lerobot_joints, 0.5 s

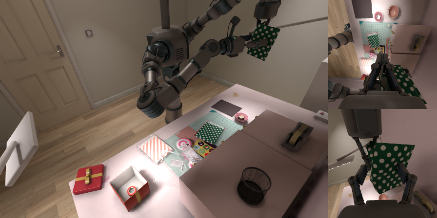R joints 60 62 -37 130 -123 32 -147, 502 -144 602, 72 70 3, 70 -72 0, 78. L joints 129 -12 -109 38 -46 104 116, 505 -86 592, 0 0 -100, 92 -40 0, 2. Torso joints 439. Base. Camera 529 -957 817, -44 67 -60, 87 49 -9
{"right_j1.pos": 59.6, "right_j2.pos": 61.7, "right_j3.pos": -36.9, "right_j4.pos": 130.3, "right_j5.pos": -122.8, "right_j6.pos": 32.0, "right_j7.pos": -147.1, "right_grip.pos": 82, "left_j1.pos": 129.1, "left_j2.pos": -12.1, "left_j3.pos": -109.1, "left_j4.pos": 37.9, "left_j5.pos": -45.8, "left_j6.pos": 104.2, "left_j7.pos": 115.8, "left_grip.pos": 2, "t1.pos": 438.6, "forward.pos": 0.0, "left.pos": 0.0, "turn_left.pos": 0.0}

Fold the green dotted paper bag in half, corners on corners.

{"right_j1.pos": 60.0, "right_j2.pos": 62.1, "right_j3.pos": -37.4, "right_j4.pos": 131.2, "right_j5.pos": -120.3, "right_j6.pos": 30.8, "right_j7.pos": -148.4, "right_grip.pos": 64, "left_j1.pos": 128.7, "left_j2.pos": -11.4, "left_j3.pos": -107.2, "left_j4.pos": 39.0, "left_j5.pos": -47.6, "left_j6.pos": 104.2, "left_j7.pos": 102.8, "left_grip.pos": 0, "t1.pos": 438.6, "forward.pos": 0.0, "left.pos": 0.1, "turn_left.pos": 0.0}
